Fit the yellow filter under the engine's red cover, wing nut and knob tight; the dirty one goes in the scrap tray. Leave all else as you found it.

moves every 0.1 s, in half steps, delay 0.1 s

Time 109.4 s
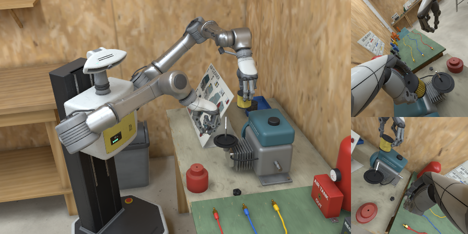C530 R516678537500600500599500512007t516536634i526559635m506560635r489546560e415645491 L556673595500600500483500599050t513485634i526419636m507418635r489453560e517635699

Rt496511497 L408510450499516501500t500481497e497484475
Rt496511497 L431524461499514501500t499481497e503494480
Rt496511497 L462544478t499481497e510506487
Rt496511496 L484556493t499481497e513512496
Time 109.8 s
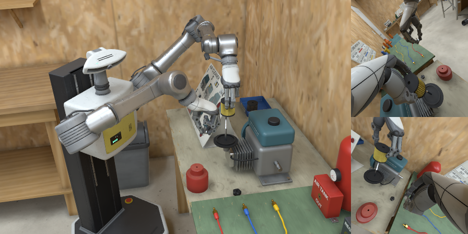C530 R515677537500600500599500512007t516536634i526559635m506560635r489546560e415645491 L540677585501600500494500600050t513485634i526419636m507418635r489453560e516632695

Rt496511496 L496556501t499481497e513514499
Rt496511496 L497548503500502500500t499481497e510514499
Rt496511497m500494497 L499544501t499481497e511514497
Rt496511497 L497530500t499481497
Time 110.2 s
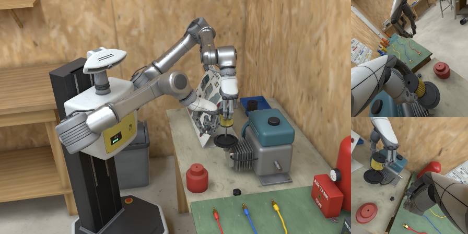C530 R516678537500600500599500512007t516536634i526559635m506560635r489546560e415645491 L539689585500600500495500600050t513485634i526419636m507418635r489453560e518635696

Rt496511497 L497512500t499481497
Rt496512497m500495498 Lt499481497
Rt496512497 Lt499481497
Rt496512496i499495498 Lt499481497
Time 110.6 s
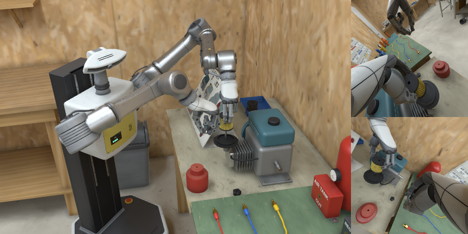C530 R516678537500600500599500512007t516536634i526559635m507560635r489546560e415645491 L539692585500600500495500600050t513485634i526419636m507418635r489453560e519636696

Rt496512496 Lt499481497
Rt496511496 Lt499481497
Rt496511496 L499498501t499481497
Rt496511497 Lt499481497i498510498
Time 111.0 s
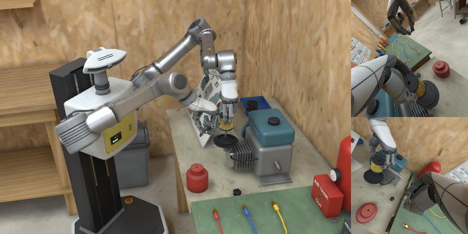C530 R516678537500600500599500512007t516536634i526559635m507560635r489546560e415645491 L539692585500600500495500600050t513485634i526419636m507418635r489453560e519636696

Rt496511497 Lt499481497
Rt496511497 Lt499481497
Rt496511496 Lt499481497
Rt496511496 L499500501t498481497
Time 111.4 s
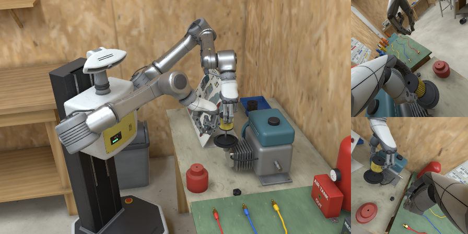C530 R516678537500600500599500512007t516536634i526559635m507560635r489546560e415645491 L539692585500600500495500600050t513485634i525419636m507418635r489453560e519636696

Rt496511496 Lt498481497
Rt496511497m500494497 L496502501t498481497
Rt496511497 L496506501t498481497
Rt496511497 L497508500t498481497
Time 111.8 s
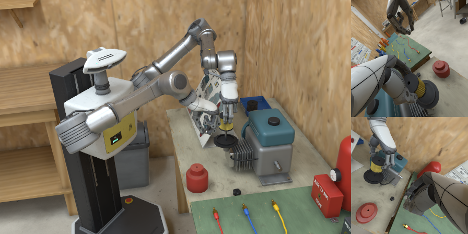C530 R516678537500600500599500512007t516536634i526559635m507560635r489546560e415645491 L539693585500600500495500600050t513485634i525419636m507418635r489453560e519636696

Rt496512497 L497508500t498481497
Rt496512496 L497508500t498481497
Rt496512496 L499508501t498481497
Rt496513496 L499508501t498481497
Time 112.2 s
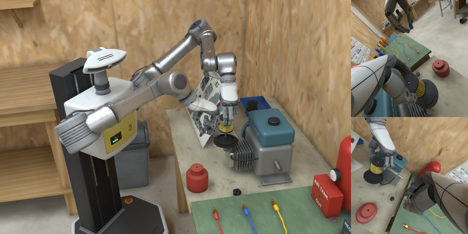C530 R516678537500600500599500512007t516536634i526559635m507560635r489546560e415645491 L539695585500600500495500600050t513485634i525419636m507419635r489453560e519637696

Rt496513496 L497508500t498481497
Rt496513496i498494498 L497510500t498481497
Rt496513496m499494497 L497510500t497481497
Rt496514496 L497508500t497481497i499509498
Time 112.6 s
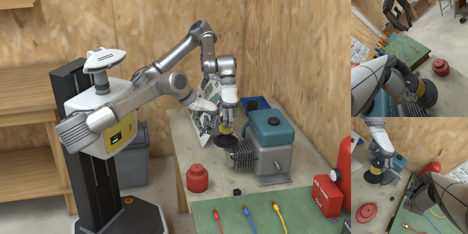C530 R516678537500600500599500512007t516536634i526559635m507560635r489546560e415645491 L539698585500600500495500600050t513485634i525419636m507419635r489453560e520637696

Rt496514496 L499508501t497481497m501509497
Rt496514496i498493498m500493497 L499508501t497481497
Rt496514495 L497508500t497481498m500509498
Rt496515495i498492497 L497508500t497481497
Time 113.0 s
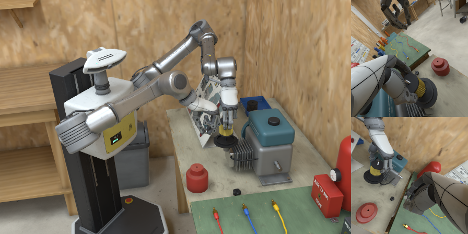C530 R516678537500600500599500512007t516537634i526560636m507560635r489546560e415645491 L539700585500600500495500600050t513486634i526419635m508419635r489453560e520638696

Rt496515495 L496508501t497481497
Rt496515495 L497508503t497481497
Rt496516495 L499508501t497481497e500498494
Rt496516495 L497508500t497481497
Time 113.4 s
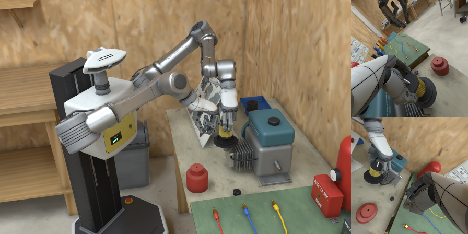C530 R516678537500600500599500512007t516537634i525560635m507560635r489546560e415645491 L539702585500600500495500600050t513486634i526419635m507419635r489453560e521639696

Rt496516495i499491497 L497508500t497481497i499509499
Rt496516495 L499510501t497481497
Rt496516495i498492497 L499510501t497481497
Rt496516495 L497508500t497481497
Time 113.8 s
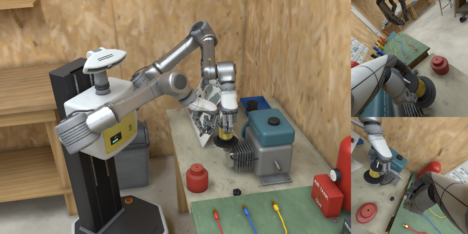C530 R516678537500600500599500512007t516537634i527559636m507560635r489546560e415645491 L539704585500600500495500600050t513486634i526419636m507419635r489453560e521638695

Rt497516494m499493496 L497508500t497481497
Rt497516494 L497508500t497481497
Rt497516495 L497508500t497481497
Rt496516495 L499508501t497481497
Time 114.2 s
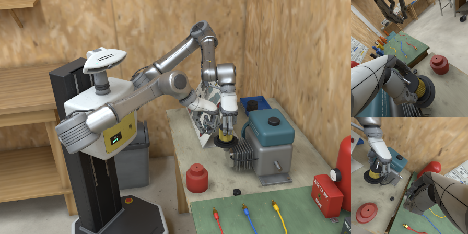C530 R516678537500600500599500512007t516537634i526559636m507559635r489546560e415645491 L539707585500600500495500600050t513486634i526419636m507419635r489453560e521639695

Rt496516495 L499508501t497481497
Rt496516495 L497508500t496481497
Rt496516495 Lt496481497
Rt496516494 Lt496481497
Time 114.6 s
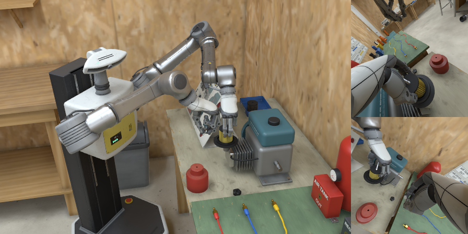C530 R516678537500600500599500512007t516537634i526559636m507559634r489546560e415645491 L539708585500600500495500600050t513486634i526419636m507419635r489453560e522640695

Rt496516494 L499498501t496481497
Rt496516494 Lt496481497
Rt496516495 Lt496481497
Rt496516495 Lt496481497
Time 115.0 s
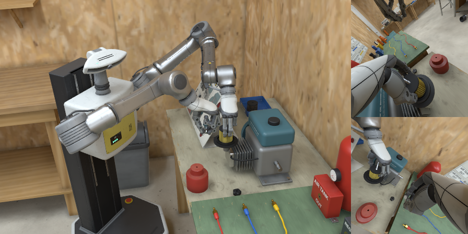C530 R516678537500600500599500512007t516537634i526559636m507559634r489546560e415645491 L539708585500600500495500600050t513486634i526419636m507419635r489453560e522640695

Rt496516495m499494497 Lt496481497
Rt496516495 Lt496481497
Rt496516495 Lt498489499i500505499m500505499
Rt496516495 Lt500499500i500501500m500501500
Rt496516494i498491496 Lt500501500i500499500m500499500
Rt496516494
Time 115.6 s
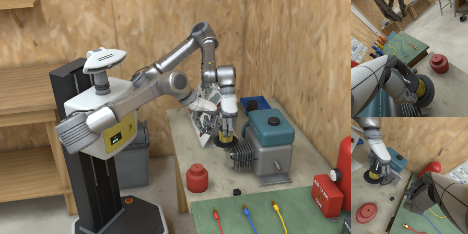C530 R516678537500600500599500512007t516537634i526559636m506559634r489546560e415645491 L539708585500600500495500600052t512487634i526419636m507418635r489453560e522640695

Rt496516495 Lt500501500i500499500m500499500
Rt496516495 Li500499500m500499500
Rt496516495 Lt499504500i499495500m500495500
Rt496516495 Lt499505500i499491500m500491500r500502505
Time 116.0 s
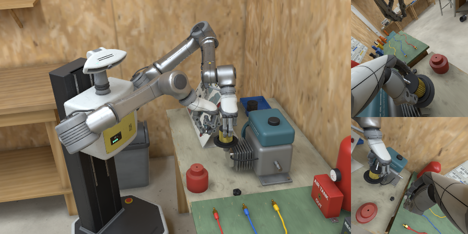C530 R516678537500600500599500512006t516537634i526559635m506559634r489546560e415645491 L539708585500600500495500600055t512488634i526417636m507417635r489453560e522640695

Rt496516495 Lt500503500i500492500m500493500
Rt496516495 Lt500500499r500501506
R499498504500502500500t496516495m500494498 L497488500t500498500i500499500r500501506
R501498507500506500500t496516495 L497468500r500501505
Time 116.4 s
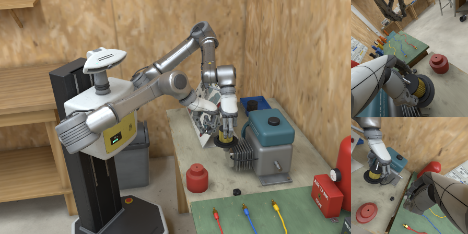C530 R516678537500600500599500512007t516537634i526559635m506559634r489546560e415645491 L539708585500600500495500600067t512492634i526408636m507409635r489455566e522640695

R504500516500512500500t495516495 L496444501r500501503
R510500530500522500500t495516494 L497428503
R515500538499530499500t495516494i498492497m500494497 L499416501e486480497
R518502544499534499500t495516494 L497412503e486478494
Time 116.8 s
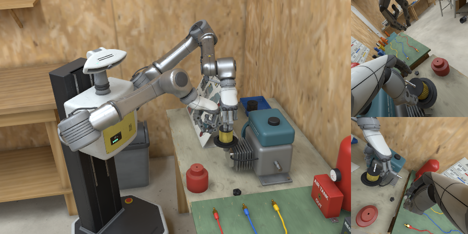C530 R517678541499600501600501502007t516537634i526559635m506559635r489546560e418643494 L539698585500600500495500600066t512490634i525408636m507408635r489456571e520638696

R518502547500536500500t495516495 L497420517e487484507
R518502547500538500500t495516495 L500436545e486496531
R521502547499538499500t495516495 L502454571e481508555
R519502548499536499500t495516495 L504478592e478522569
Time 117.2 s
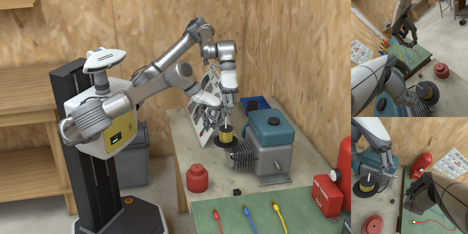C530 R522679550499600501597501475007t516537634i526559635m507559635r489546560e426637502 L539681590500600500495500600066t512490634i525408636m507408635r489457571e516635700

R518502547499536499500t495516495 L503492600e477530576
R518502544499536499500t495516495 L502498602e475534575
R518500544500536500500t495516495 L502496599e473536572
R518502544500536500500t495516495 L502496599e471538568
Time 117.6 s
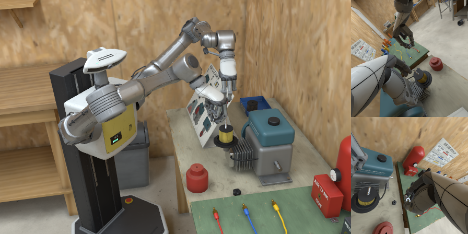C530 R527679560500600500586500449007t516537634i526559635m507559635r489546560e436632514 L541678611500600499495501600066t512490634i525408636m507408635r489457571e511641717

R519502545500536500500t495516494 L504496600e468540565
R518500544499536499500t495516494 L504498600e467540561
R518502544499536499500t495516495 L501498598
R518502544499536499500t495516495 L501498589
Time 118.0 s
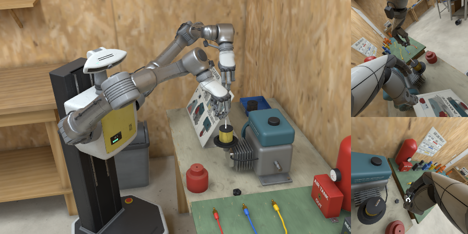C530 R532680570500600501569501427007t516537634i526559635m507559635r489546560e446629529 L542678633500600499495501600066t512490634i525408636m507408635r489457571e503650732

R518504544500538500500t495516495 L501498572
R518502544500536500500t495516495 L500498545
R517506540500534500500t495516495 L497498523
R514516534499530499500t495516495 L499498507
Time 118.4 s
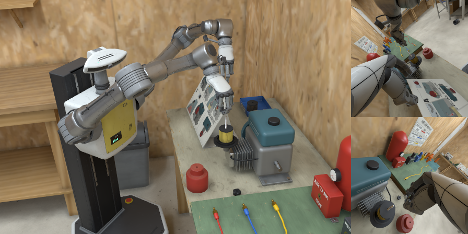C530 R537681580500600501546501411007t516537634i526559635m507559635r489546560e455629546 L543678649500600499495501600066t512490634i525408636m507408635r489457571e498657741

R508526526499522499500t495516494
R501534513t495516494e517516526
R499530501t495516494e508510509 L496498499
R496514499t495516495
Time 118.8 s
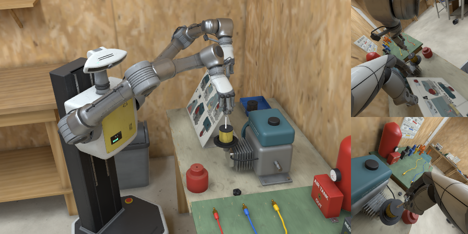C530 R539686586500600500530500405007t516537634i526559635m507559635r489546560e460632556 L543678650500600500495500600066t512490634i525408636m507408635r489457571e498657741

R496500499500500500500t495515495
Rt495515495
R497498500t495516495
Rt495516495
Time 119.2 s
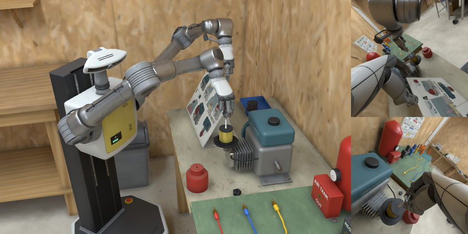C530 R539688586500600500530500405007t516537634i526559635m507559635r489546560e460633556 L543678650500600500495500600066t512490634i525408636m507408635r489457571e497657741

Rt495516495
R494498497t494516495
Rt494516495 L494498497
Rt494516494
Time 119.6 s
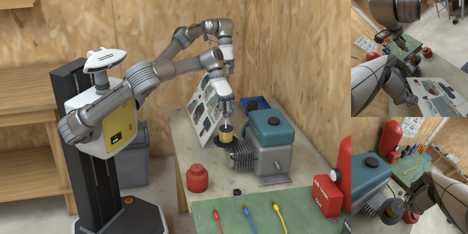C530 R539688585500600500530500405007t516537634i526559635m507559635r489546560e460633556 L543678650500600500495500600066t512490634i525408636m507408635r489457571e498657741

Rt494516494
Rt494516494
Rt494516495
Rt494515495
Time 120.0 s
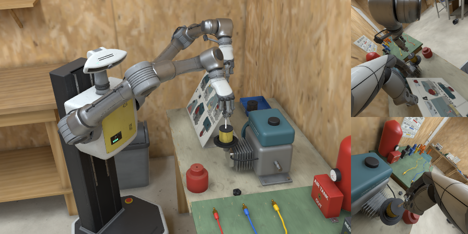C530 R539688585500600500530500405007t516537634i526559635m507559635r489546560e460633555 L543678649500600500495500600066t512490634i525408636m507408635r489457571e498657741

R496502499t494515495
R496506499t494516495
R497508497t494516495
R497508497t494516495
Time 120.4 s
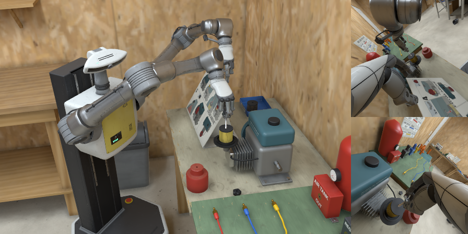C530 R539690585500600500530500405007t516537634i526559635m507559635r489546560e460633555 L543678649500600500495500600066t512490634i525408636m507408635r489457571e498657741

R497508500t494516495
R497508500t494516494 L497496500
R497508500t494516494
R496508499t494516494
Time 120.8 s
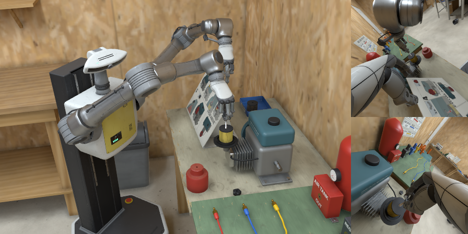C530 R539692585500600500530500405007t516537634i526559635m507559635r489546560e461634555 L543677650500600500495500600066t512490634i525408636m507408635r489457571e498657741

R496510499t494515495
R496510499t494515495
R497510500t494515495
R497508500t494516495
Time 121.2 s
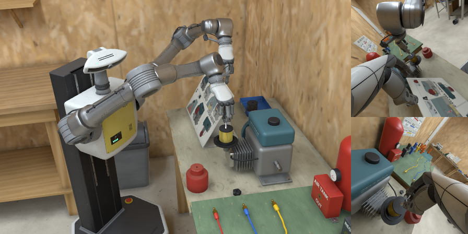C530 R539694585500600500530500405007t516537634i526559635m507559635r489546560e461635554 L543677649500600500495500600066t512490634i525408636m507408635r489457571e498657741

R496508499t494516495
R496508499t494516495
R499508499t494516495
R497508500t494516495
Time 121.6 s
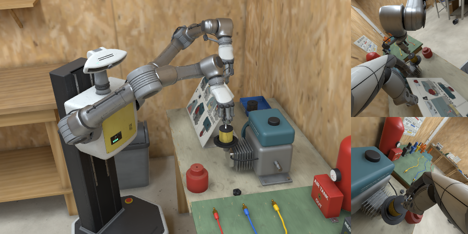C530 R539697585500600500530500405007t516537634i526559635m507559635r489546560e462635554 L543677649500600500495500600066t512490634i525408636m507408635r489457571e498657741

R497508500t494516495
R496510499t494516494
R496510499t494516494
R497508500t494516494
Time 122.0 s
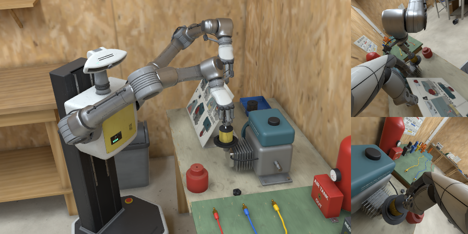C530 R539699585500600500530500405007t516537634i526559635m507559635r489546560e462636553 L543677650500600500495500600066t512490634i525408636m507408635r489457571e498657741

R497508500t494515495
R497510500t494515495
R497508500t494515495
R496508499t494516495
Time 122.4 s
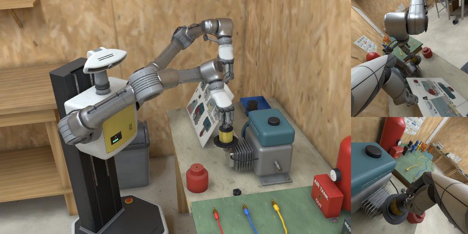C530 R539701585500600500530500405007t516537634i526559635m507559635r489546560e463637553 L543677650500600500495500600066t512490634i525408636m507408635r489457571e498657741

R496508499t494516495
Rt494516495
Rt494516494
R497504500t494516494
Rt494516494
Rt498499499i500504500m500504500
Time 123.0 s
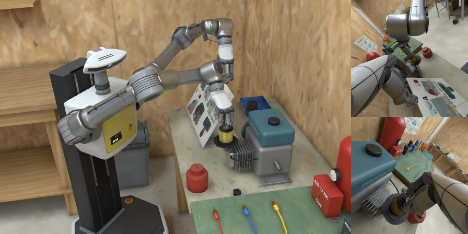C530 R539702585500600500530500405006t516537634i526559635m507559635r489546560e463638553 L543677650500600500495500600066t512490634i525408636m507408635r489457571e498657741

Rt498488501i499504500
Rt498486501
Rt498486501i499506501m499504500
Rt498486501i499506502
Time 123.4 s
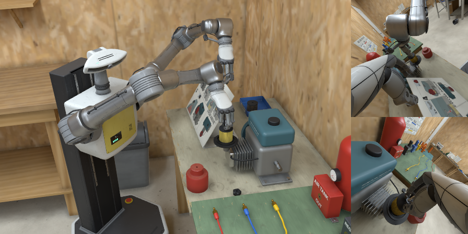C530 R539703585500600500530500405018t515529634i525562635m507563635r489546560e463638553 L543677649500600500495500600066t512490634i525408636m507408635r489457571e498657741

Rt498486500i499507501m500504499
Rt498486500i499507502m500504500
Rt498487499i499507501m500505500
Ri500508502m500505501
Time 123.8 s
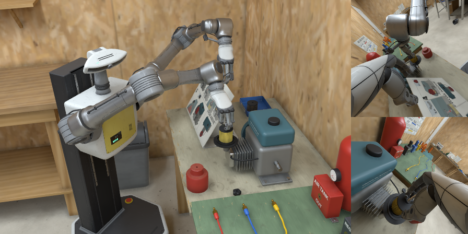C530 R539702585500600500530500405040t512512634i523566636m506568634r489546560e463638553 L543677650500600500495500600066t512490634i525408636m507408635r489457571e498657741

Rt499493500m501505501
Ri502508502m501506501
Ri503507501m500505500
Ri503507501m500505500
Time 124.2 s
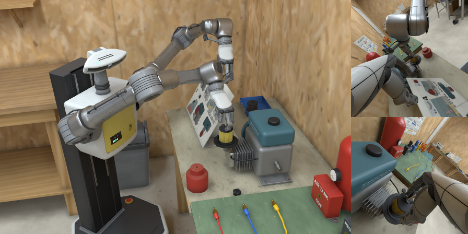C530 R539702585500600500530500405053t511503634i524568636m507576635r489546560e463638553 L543677650500600500495500600066t512490634i525408636m507408635r489457571e498657741

R500502497501498501500t502513500i502517499m500510500r500497511
R511496492500486500500t502510500i501524499m500512500
R524490485500472500500t501503500i500528498m500512500
R533490493500464500500t499494500i500515499m500511500
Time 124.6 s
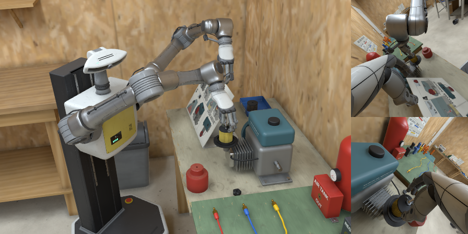C530 R541702584500600500537500407060t512512634i526589635m507588635r489543570e463638552 L543678650500600500495500600066t512490634i525408636m507408635r489457571e498657741

R535494505500464500500t498490500i500507500m500511500r500500501 L496498499
R542496506500464500500i500502501e510518496
R550496496501464499500e510518493
R547498468501470499500
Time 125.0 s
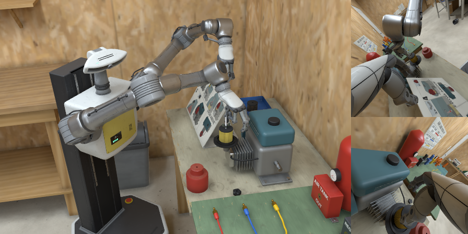C530 R550701584499600499561500421082t511502634i526601635m507600635r489543571e464641549 L543678650500600500495500600066t512490634i525408636m507408635r489457571e498657741

R533500442501478499500
R493498442500486497500
R452498460
R435496485
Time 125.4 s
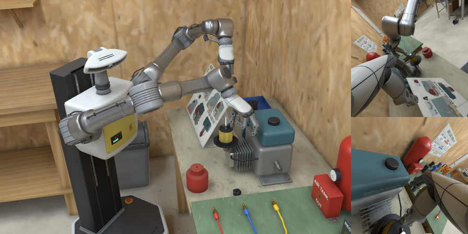C530 R554702574499600499572500430083t511502634i526601635m507600635r489543571e463644541 L543678649500600500495500600066t512490634i525408636m507408635r489457571e498657741

R443496505
R466498528e494486508
R491500542
R512500544
